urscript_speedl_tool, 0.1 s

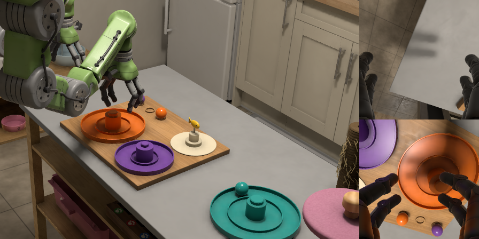R -134 853 1639, 0 100 -1, -90 0 44, 58, tips 18 -37 147, 18 37 146, -18 37 147, -18 -37 147. L -358 872 1951, 0 100 0, 87 0 -50, 126, tips 18 74 147, 18 -74 147, -18 -74 147, -18 74 147. Base. Camera 982, 2 48 88, 100 -5 0

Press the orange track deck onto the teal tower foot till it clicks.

speedl(in_tool([-0.056, 0.097, 0.048, 0.02, -0.02, -0.24]), a=5) # right
rq_move(137) # right
set_thumb([0.000, 0.000, 0.000]) # right
set_index([0.000, 0.000, 0.000]) # right
set_middle([0.000, 0.000, 0.000]) # right
set_ring([0.000, 0.000, 0.000]) # right
speedl(in_tool([0.003, -0.004, 0.003, 0.00, 0.00, 0.00]), a=5) # left
rq_move(0) # left
set_thumb([0.000, 0.000, 0.000]) # left
set_index([0.000, 0.000, 0.000]) # left
set_middle([0.000, 0.000, 0.000]) # left
set_ring([0.000, 0.000, 0.000]) # left
set_base([0.000, 0.000, 0.00])
